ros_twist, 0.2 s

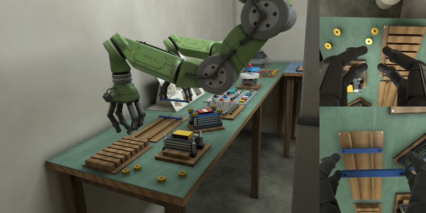R 492 -250 119, 1 -1 -100, -100 0 -1, 119, tips 18 -67 147, 18 67 147, -18 71 146, -18 -71 146. L 417 228 151, -1 -1 -100, 100 0 -1, 26, tips 18 25 146, 18 -17 145, -18 -17 145, -18 17 145. Base. Camera -119 898 464, 50 -82 -28, -86 -50 -7

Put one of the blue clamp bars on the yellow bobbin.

right_twist: {linear: {x: -0.133, y: 0.188, z: -0.001}, angular: {x: 0.00, y: 0.00, z: 0.00}}
right_gripper: {position: 0.125}
right_thumb: {thumb_x: 0.000, thumb_y: 0.000, thumb_z: 0.000}
right_index: {index_x: 0.000, index_y: 0.000, index_z: 0.000}
right_middle: {middle_x: 0.000, middle_y: 0.000, middle_z: 0.000}
right_ring: {ring_x: 0.000, ring_y: -0.005, ring_z: 0.000}
left_twist: {linear: {x: 0.012, y: 0.003, z: 0.002}, angular: {x: 0.00, y: 0.00, z: 0.00}}
left_gripper: {position: 0.014}
left_thumb: {thumb_x: 0.000, thumb_y: -0.008, thumb_z: 0.000}
left_index: {index_x: 0.000, index_y: -0.020, index_z: 0.008}
left_middle: {middle_x: 0.000, middle_y: -0.020, middle_z: 0.008}
left_ring: {ring_x: 0.000, ring_y: 0.020, ring_z: 0.008}
cmd_vel: {linear: {x: 0.000, y: 0.000}, angular: {z: 0.00}}
